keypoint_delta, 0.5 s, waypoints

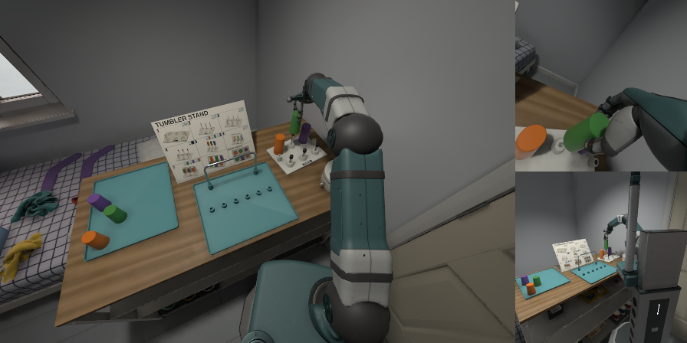R 191 541 752, 0 100 0, 2 0 100, 42, tips 15 17 125, 24 74 125, 6 74 125. Base. Camera 765, 0 79 61, 100 0 0

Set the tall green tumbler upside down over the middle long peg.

R500522503497500511497501482t501511498i499494499m500496499 B500500500
